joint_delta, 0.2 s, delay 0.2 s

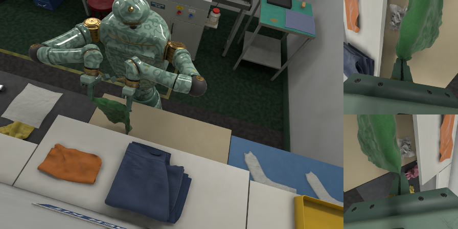R joints 102 29 -71 126 121 -136 50, 446 -90 365, 57 1 -82, 82 1 57, 3. L joints 116 34 -86 127 117 -115 41, 442 105 363, 56 1 -83, -83 0 -56, 3. Torso joints 342. Base. Camera 848 350 1198, -46 -3 -89, -26 96 10

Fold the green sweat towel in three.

R505499498499503500504499 L500501501501494499496498
